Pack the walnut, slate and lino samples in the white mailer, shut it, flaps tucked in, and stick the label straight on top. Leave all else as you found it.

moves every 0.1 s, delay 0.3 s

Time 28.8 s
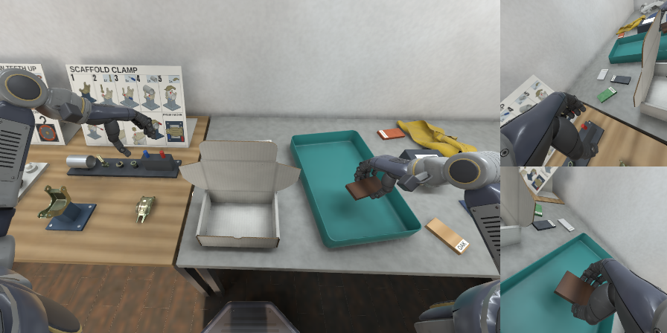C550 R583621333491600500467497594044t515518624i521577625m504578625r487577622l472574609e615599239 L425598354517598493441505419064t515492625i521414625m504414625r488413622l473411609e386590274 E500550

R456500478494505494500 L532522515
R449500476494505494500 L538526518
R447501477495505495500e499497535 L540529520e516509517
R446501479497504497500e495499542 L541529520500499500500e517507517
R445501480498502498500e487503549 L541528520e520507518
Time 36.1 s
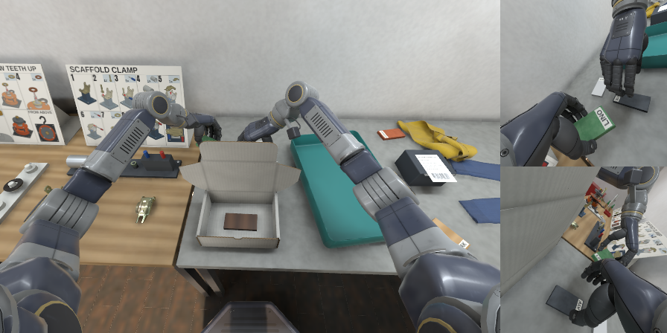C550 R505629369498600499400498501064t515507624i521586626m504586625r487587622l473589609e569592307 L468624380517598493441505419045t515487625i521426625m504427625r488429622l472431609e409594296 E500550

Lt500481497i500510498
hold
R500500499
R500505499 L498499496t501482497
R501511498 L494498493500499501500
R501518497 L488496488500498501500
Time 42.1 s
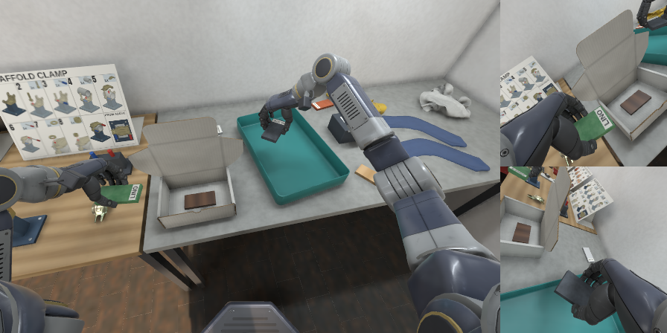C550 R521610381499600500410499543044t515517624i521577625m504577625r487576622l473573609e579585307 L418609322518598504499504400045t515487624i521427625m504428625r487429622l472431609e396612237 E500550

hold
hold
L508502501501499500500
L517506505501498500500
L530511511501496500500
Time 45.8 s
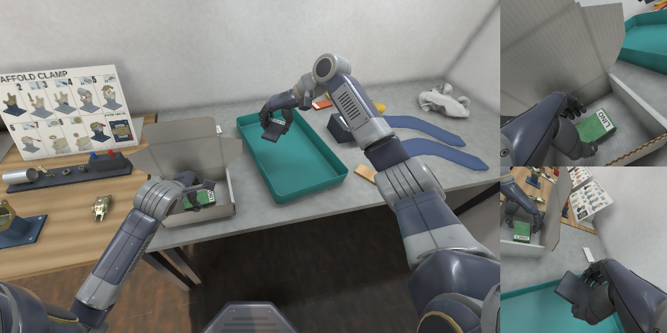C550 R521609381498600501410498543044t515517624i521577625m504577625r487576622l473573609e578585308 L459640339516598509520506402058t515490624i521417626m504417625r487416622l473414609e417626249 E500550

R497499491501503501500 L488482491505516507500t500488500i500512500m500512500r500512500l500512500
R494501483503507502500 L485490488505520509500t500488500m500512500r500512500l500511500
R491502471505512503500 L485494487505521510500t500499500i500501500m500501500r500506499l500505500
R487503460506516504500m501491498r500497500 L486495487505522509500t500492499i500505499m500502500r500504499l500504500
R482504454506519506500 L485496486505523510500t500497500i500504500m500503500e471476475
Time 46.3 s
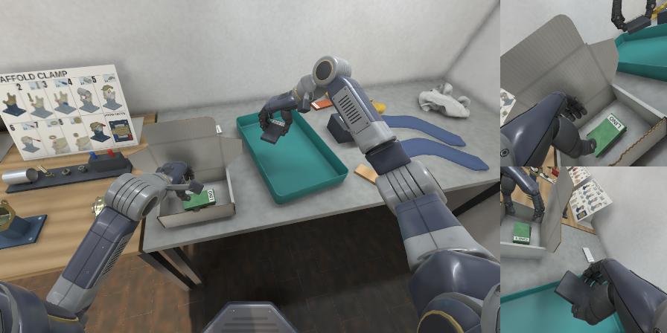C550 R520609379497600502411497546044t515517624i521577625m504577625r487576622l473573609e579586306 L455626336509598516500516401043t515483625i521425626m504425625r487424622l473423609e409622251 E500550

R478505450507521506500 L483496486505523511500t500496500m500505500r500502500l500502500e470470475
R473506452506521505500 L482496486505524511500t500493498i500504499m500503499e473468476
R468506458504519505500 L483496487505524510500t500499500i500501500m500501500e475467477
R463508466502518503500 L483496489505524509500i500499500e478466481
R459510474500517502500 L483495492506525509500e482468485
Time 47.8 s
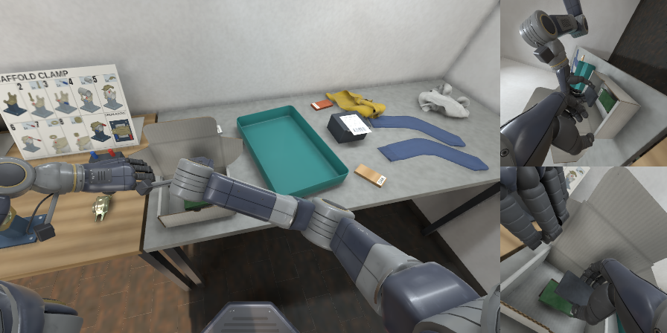C550 R463628339499600508478492597044t515517624i521577625m505576625r487576622l473573609e543607299 L427615331509587549402516490030t515475624i521431625m504431625r487430621l472428609e381590234 E500550

R501513499 L484487515508526503500e497484541
R501508499t500522496i499489498m500492498 L483487515508526503500e499481543
R501504499t500510499i500495499m500497499r500499500 L484488515508525502500e502480542
Rt500499500i500501500m500501500r500501500 L485489514507523502500e505479541
Rt500499500i500502500m500502500r500502500l500502500 L489491511506518502500e505480533
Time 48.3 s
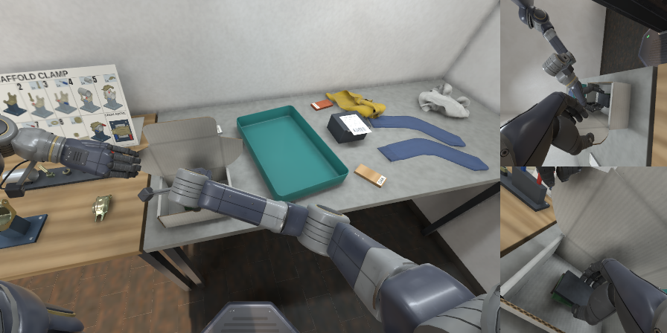C550 R460641339500600501480499598044t515517624i521577625m505576625r487576622l473573609e541609296 L418607340535579551412509546030t515475624i521431625m504431625r487430621l472428609e378584253 E500550

Rt500498500i500503500m500503500r500503500l500504500 L493493507504512502500e505487523
Rt500497500i500504500m500504500r500504500l500505500 L497496503502506501500
Rt500494500i500505500m500505500r500506500l501508500 L499498500501502501500
Rt500496500i500503500
Rl500504500
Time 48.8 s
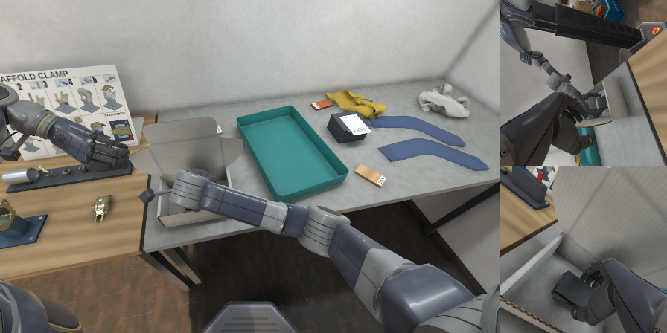C550 R460642339500600501480499598050t515514625i521579625m504579625r487579622l473576609e541609296 L412602347550574544433501574030t515475624i521431625m504431625r487430621l472428609e380574272 E500550

R501499499l499503500
Rl499503500
L502500499
R502499500t500501500
hold
R501499499
hold
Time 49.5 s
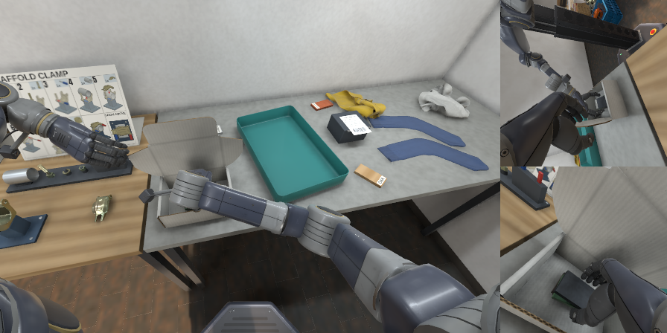C550 R460642339500600501480499598058t515510625i521583625m504583625r487584622l472586609e541609296 L412602347550574544434500575030t515475624i521431625m504431625r487430621l472428609e381574273 E500550

hold
R501492499501500500500
R501484499502500500500
R502474498504499501500
R504467498506497501500t500504500i500496500m500496500r501496499l500495500
R511468498507491500500t500512500i500488500m500488500r501488499l500487500
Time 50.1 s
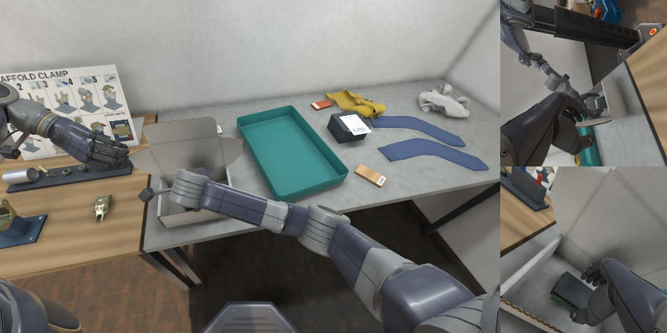C550 R460639339500600502480498598058t515510625i521583625m504583625r487584622l472586609e541609296 L412603347550574544434500575030t515475624i521431625m504431625r487430621l472428609e381574273 E500550

R517474499508484499500i500488500m500488500r500488500l500488500
R523481499508478498500t500502500i500497500m500497500r500494500l500495500e536503501 L502499499
R526485498509475498500t501507498i500496499m500498499r500496500l500497500e543505497
R528486498509474498500t500502500i500497500m500497500e544506492
R528487499509474498500t500504500e543503490
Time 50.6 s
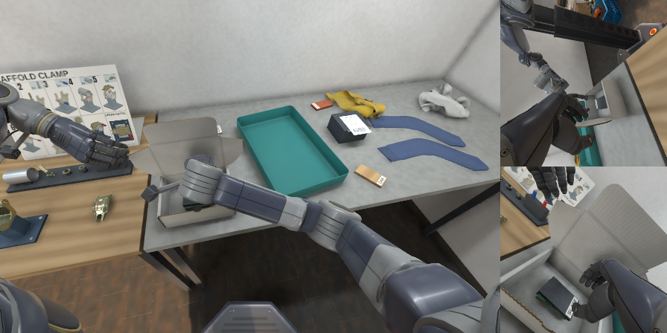C550 R465624339498599515462485591036t515520625i521572625m504572625r487573622l472574609e547608298 L412603347550574544434500575030t515475624i521431625m504431625r487430621l472428609e381574273 E500550

R527487499509474498500t500506499i500497500m500498500
R526487500509473498500t501519496i500491498m500495499
R525487502509473498500t500499500i500501500m500499500
R524488503509474498500i500503501
R521490505510474498500t499490502
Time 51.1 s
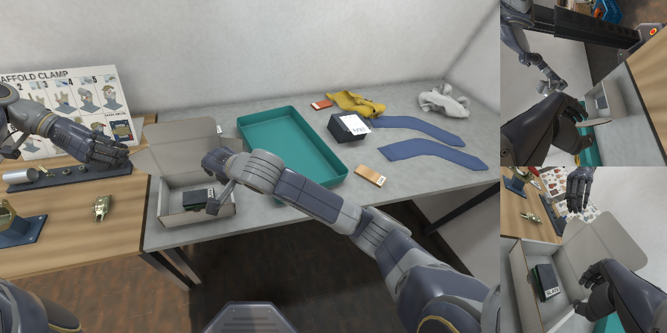C550 R479616339491595529423474558027t515527624i521568625m504570625r488570621l472572609e571610294 L412603347550574544434500575030t515475624i521431625m504431625r487430621l472428609e381574273 E500550

R519491507510473498500
R516492509509473498500
R514492511510474498500
R511493513510474499500
R510494514510473499500
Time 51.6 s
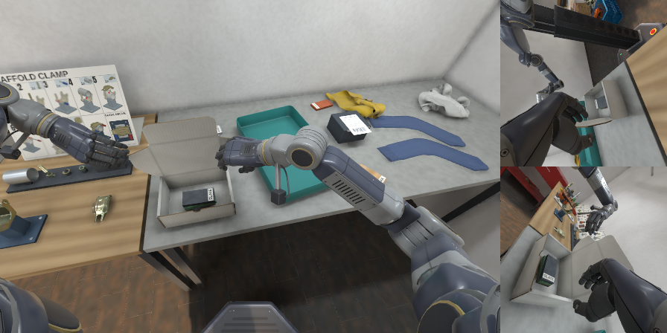C550 R490611343477589539404472508029t515524624i521569626m504569625r488570621l472572609e589604290 L412603347550574544434500575030t515475624i521431625m504431625r487430621l472428609e380574273 E500550

R509494515510473499500
R508494516510473500500
R508495516511473500500
R508495516511474499500
R508494516511474499500
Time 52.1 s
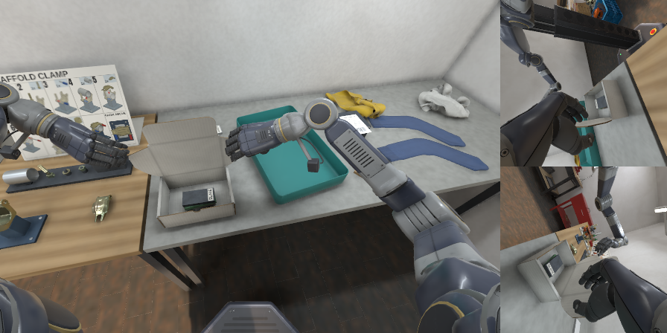C550 R495607350461583539411477460029t515524624i521569626m504569625r488570621l472572609e590597295 L412603347550574544434500575030t515475624i521431625m504431625r487430621l472428609e380574273 E500550

R508494516510474499500e479471524
R507495516510475499500
R507495515510477499500
R506496510507483499500
R504497506504490500500
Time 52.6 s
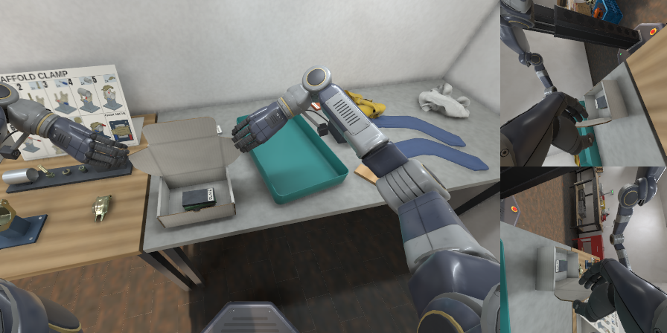C550 R499604360442576529447491416029t515524624i521569626m504569625r488570621l472572609e580586307 L412603347550574544434500575030t515475624i521431625m504431625r487430621l472428609e380574273 E500550

R503498502502495500500
hold
hold
hold
hold
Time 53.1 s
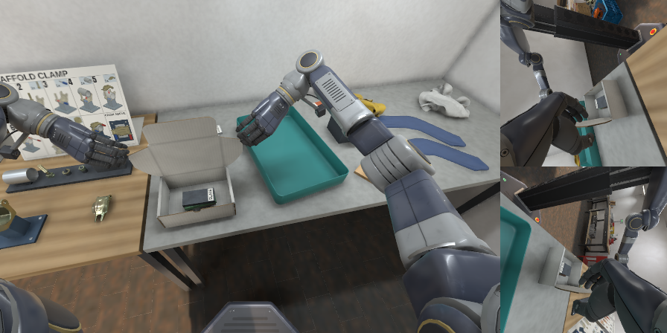C550 R501602364436574521469500405029t515524624i521569626m504569625r488570621l472572609e571576313 L412603347550574544434500575030t515475624i521431625m504431625r487430621l472428609e380574272 E500550

hold
R501500499
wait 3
R498503498 L505502499
R493506497501500500500 L509505500
R487511495 L516510501
R483515494500501500500 L521513502
R482515493500505500500 L521513502500496500500e502510498
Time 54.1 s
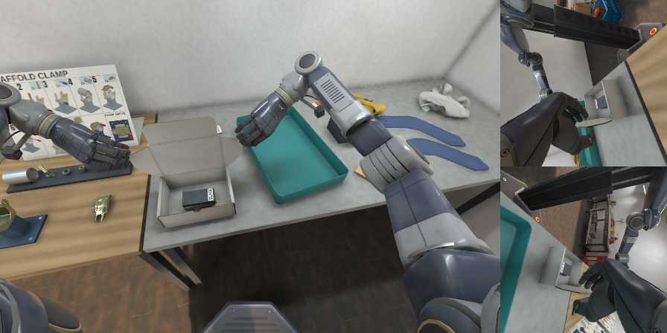C550 R500603364437574521468500405029t515524624i521569626m504569625r488570621l472572609e570576313 L413603347550574544434500575030t515475624i521431625m504431625r487430621l472428609e381574273 E500550

R485511493500510500500 L518510500500490500500e499511489
R492505492500517499500e519515490 L513505496499483500500e496513478
R496501491500522499500e526517486 L509501494499477500500e495514470
R498499491499525500500e525517484 L508498493499475500500e495512467
R497499491499526500500 L508498493499475501500e497510469
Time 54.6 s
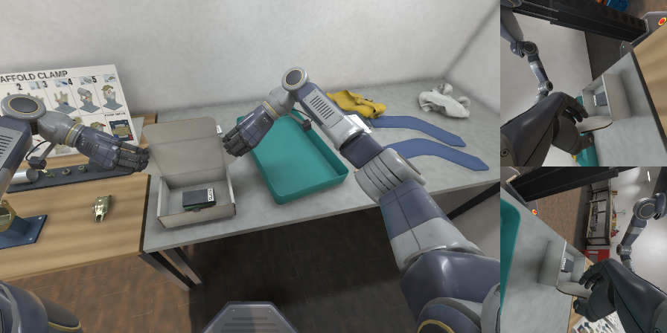C550 R491611362440575528458501409029t515524624i521569626m504569625r488570621l472572609e570583311 L423610348545575549426500567030t515475624i521431625m504431625r487430621l472428609e381580270 E500550

R496499491499525499500 L509499493498475501500e498507471
R496499490498525498500 L509499493497474501500e498504474
R496499490497526499500t501503500 L510499493497474500500e499501478
R495499490497526499500 L510498494497475500500t499498500e498496482
R494499491497525499500t501504500 L510499495497475500500e496491486
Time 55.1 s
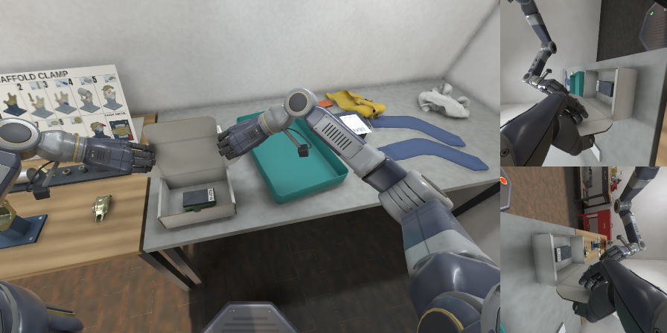C550 R489611359462577552421501439032t514522625i521569626m504569625r488570621l473572609e583590303 L425610346516577562403500525032t515477625i521431625m504431625r487430621l473428609e379586253 E500550

R493499491496525500500 L511499496497475500500t500497500l498501500
R491499490495523500500t501504500 L514498495496477499500
R488498488495519500500 L517498494495481498500
R485499486494511499500t502504499 L520498494494489498500t501497499
R486499487494504499500 L519498494494496498500l500499500
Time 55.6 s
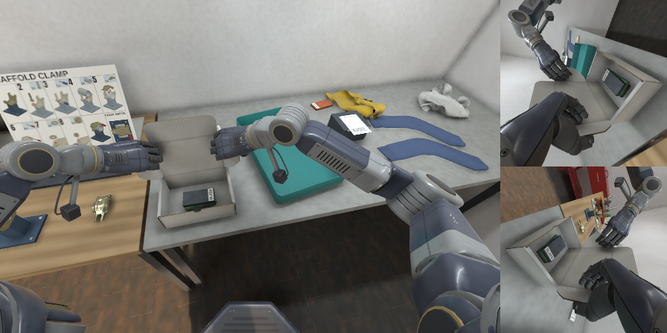C550 R487610355490581558401500483030t514523625i521569626m504569625r488570621l473572609e585589303 L429610343486581557403500477031t514477625i521431625m504431625r487430621l473429609e377583243 E500550

R495495492496501500500 L509494494496499498500
R507489497497501500500 L496488495498500499500
R519481501t500503499 L483481494499500500500
R527476504499500501500t500499500i500504500m500504500r500504500l500504500 L475476493499499499500t500502500i500496500m500495500r500495500l500495500e497489485
R530477507495502504500t499488500i500512500m500513500r500512500l500512500 L472476495497497494500t500512500i500487500m500487500r500488500l500488500e498493486
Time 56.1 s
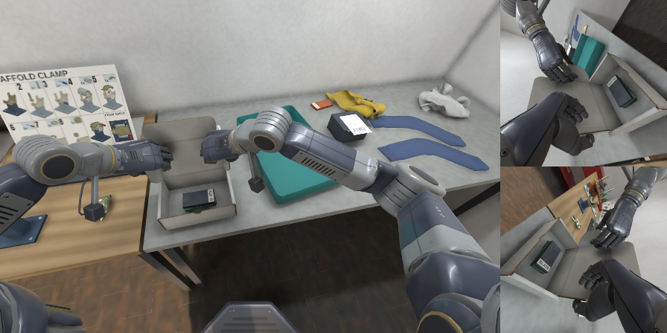C550 R481610349499585552400500497029t516524624i521569626m504569625r488570621l472572609e579588306 L437609340482586548407500464031t515477624i521431625m504431625r487430621l472428609e376578248 E500550

R528481510491505508500t500478500i500517500m500518500r500512501l501515500 L473480499495495488500t500519500i500483500m500485500r500487501l500483500e500499491
R516488512485508511500t499483500r500513500 L482488505491492483500t500515500m500488500r500487500
R505495513480510513500 L491495510487490480500
R500499513478511514500t500498500 L496498512486489478500
R499499513479511514500 L496499512487489478500r500499500e501504512
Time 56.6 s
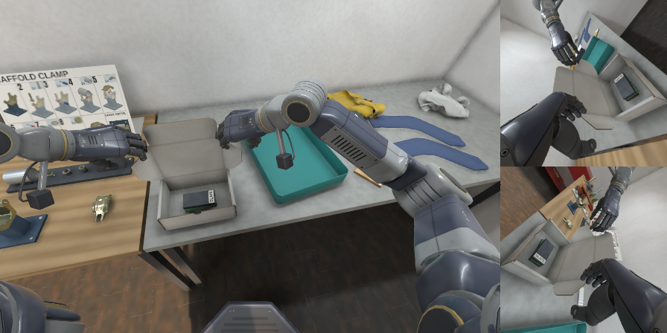C550 R495598353493590542400491503058t515510624i521583626m504584625r488582622l473586609e587585304 L423597339491591541410510458058t515489624i521416626m504417625r487418622l472412610e374575241 E500550

R500499512479511514500 L496498510487489479500
R500499512479511515500 L496498510486489478500
R500499512479510515500 L496499510486489478500
R500500513479510514500 L496500511487490479500
R499501515480510513500e492504501 L497502515487490480500
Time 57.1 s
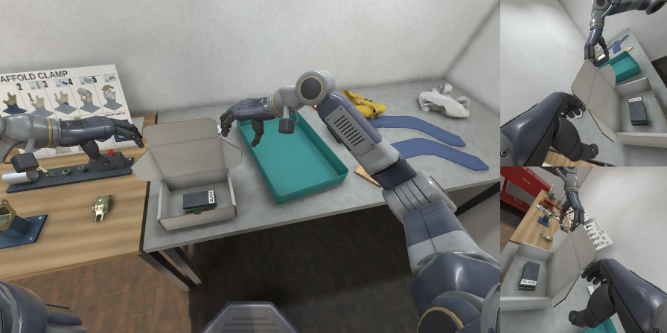C550 R494597359472596506409472532066t515506624i521587626m504587625r488588622l473588609e584590303 L421597344525595517430530435066t515494624i521413625m504413625r487412622l473411609e375577247 E500550

R498503515482510512500e492503502 L498504517487492483500
R499502509489506507500 L500503511492496490500
R500500502 L501500503498498497500
hold
L501499498
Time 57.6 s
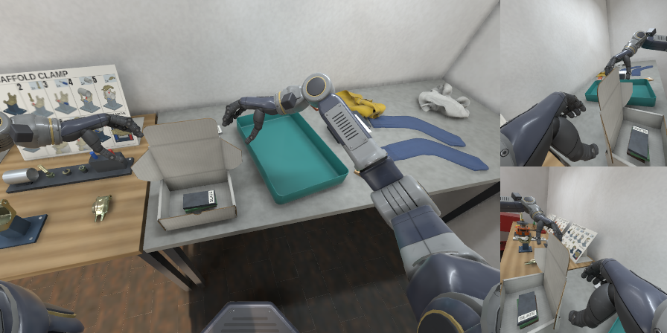C550 R492598366448583479426468559066t515506624i521587626m504587625r488588622l473588609e579594303 L420598351557582501454532417066t515494624i521413625m504413625r487412622l473411609e378582255 E500550

hold
hold
R501499500500500501500
R501499499
L501499499
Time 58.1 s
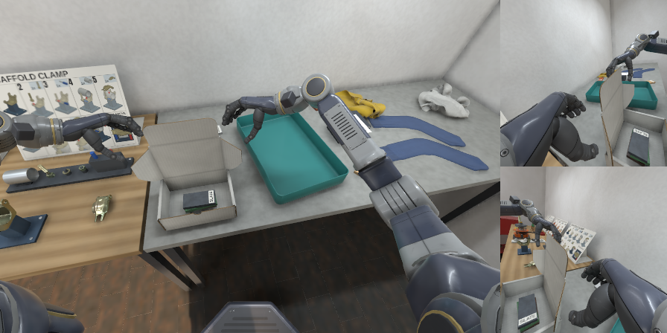C550 R492598366447582479426468559066t515506624i521587626m504587625r488588622l473588609e579594303 L420598352558582501456532416066t515494624i521413625m504413625r487412622l473411609e378582256 E500550

hold
hold
R503505497 L501505497
R504511495 L502511495e501505496
R502515493 L506514493e502507494
R498515490 L511514493e503509494
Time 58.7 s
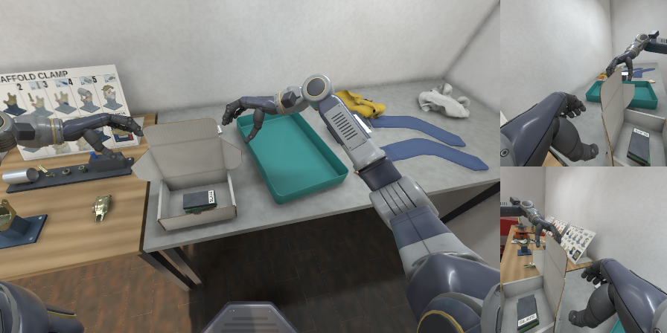C550 R492598366447582479426467559066t515506624i521587626m504587625r488588622l473588609e579594303 L420598352558582501456532416066t515494624i521413625m504413625r487412622l473411609e378582256 E500550

R490509489 L516509495501500500500e502507497
R482502489500501500500 L521503496
R478500488 L523499497
R479500487 L524499497
R481500486t500501500 L524500496
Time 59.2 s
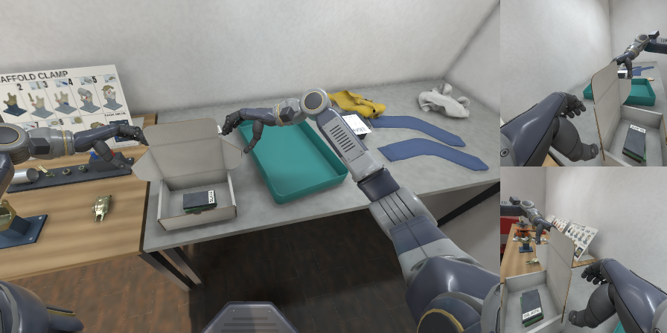C550 R490605363446582479427467559066t515506624i521587626m504587625r488588622l473588609e579599300 L424604349558582501456533417066t515494624i521413625m504413625r487412622l473411609e379586252 E500550

R482500485500500500500 L524500494e500500500
R486503483 L521502490t502498501e500500496
R491506481t502503501 L517505486t503497501
R497509479t503504501e505509490 L513509482
R501513478 L509514479t504497500
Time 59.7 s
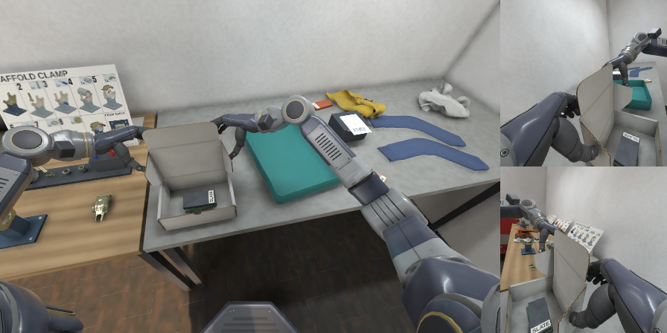C550 R480605357447582479427468560068t513504624i521587626m504587625r488588622l473588609e576601300 L435605348557582501455533417068t513496624i521413625m504413625r487412622l473411609e379587252 E500550

R504517479t504503500 L507517480t504497500
R504520481t503501500r500497500l499500500 L505519482
R505522484t501504500i500497500m500498500r500494500l499497500 L503521484
R506523488t499505500i500495500 L501523487e506510487
R507523492500500499500t499506500m500497500r500496500l500497500 L498523490499500501500i500501500
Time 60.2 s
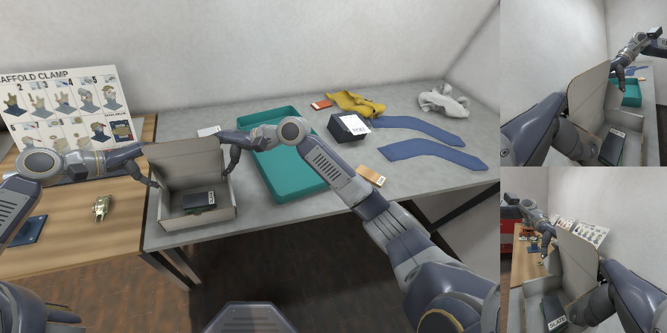C550 R477610347447582479427468560066t514506625i521587626m504587625r488588622l473588609e578607293 L442610339557582502456533417066t515494624i521412625m504413625r487412622l473411609e381593243 E500550

R509522496499501497500t499503500l500498500 L495521493498499503500i500502500
R507518499498502494500t500501500i499497500m500499500 L495517497497498505500t500498500
R505514501498502493500t501499500m500499500e503494505 L496512500496498506500
R503508502499501495500t502499500m499499500 L498506501t499498500i499502500
Rr499500500
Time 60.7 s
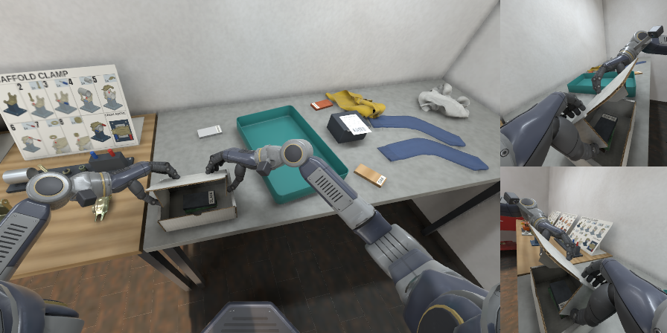C550 R480623340448583480427469561062t514509625i522587625m504586625r488582622l473584609e579615285 L442623333556583501456531416067t517494624i521411625m504413625r487412622l473411609e384598236 E500550

Rt502500500i500501500 L501501499
Lt499499500m499503500
Rt501500500r500499500
R502501500t501499500i500501500m500499500r500501500l500502500 Li500501501m499504500
R504500502t501497500i500503500m500501500r500505500l500505500
R510496505t501496500i500504500m500502500r500506500l500506500
R516490508499501499500t500505500i500496500m499500500r500495500l500497500 Lt499499500m499505500
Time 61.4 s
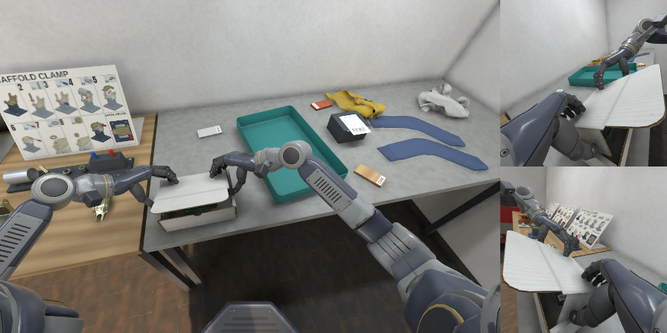C550 R481627341452585480426473562065t514507624i521586625m504588625r487584622l473583609e580613286 L440627333552585499456526414066t516493624i520413625m504411625r487412622l473411609e383596237 E500550

R519486508497502500500t500505500i500495500r500495500l500495500 Li501500500
R520484505494505502500t500505500r500495500
R516482497488509504500t500505500i500495500r500495500l500497500 Lt498498500i501500499m500505500
R510482488483513505500r500495500l500495500 Li500500499m500506500
R507483483480516506500t500504500i500495500r500495500e507505487
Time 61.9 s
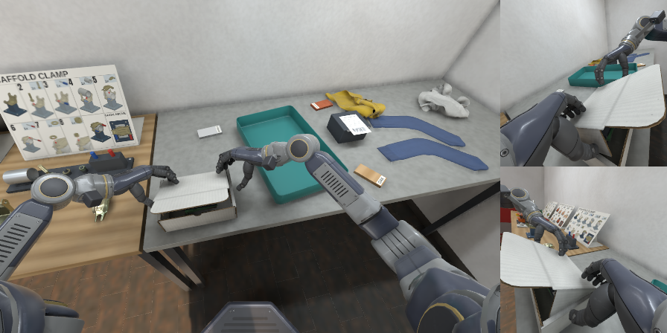C550 R487623344453585478427476564063t515509624i521585625m504589625r487583622l473584610e582612286 L440627333552585499456526414067t516494624i521413626m504411625r487412622l473411609e383596237 E500550

R507483481478516507500t500504500i500495500r500495500l500496500
R507484481478516507500t500504500i500495500r500495500l500496500
R506484480479516506500t500504500i500495500r500495500l500496500 Lm500507499
R506483480479516506500t500504500i500495500r500495500l500496500
R506483480478517507500t500504500i500495500r500495500l500496500 Lt498498500
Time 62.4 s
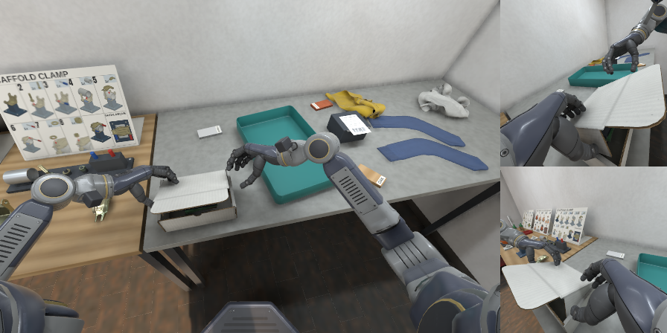C550 R492615339439573468445491583055t515514624i521579625m504589625r487578622l473579609e586614280 L440627333552585499456526414067t515494624i521413625m504411625r487412622l473411609e383596237 E500550

R506484480478517507500t500504500i500495500r500495500l500496500
R506484479478516507500t500504500i500495500r500495500l500496500e500506488
R506483479478516507500t500504500i500494500r500495500l500495500e500505490 Lm500508499
R506483479478516506500t500504500i500494500r500495500l500495500e497505491
R506483479478516506500t500504500i500494500r500495500l500495500e495505492
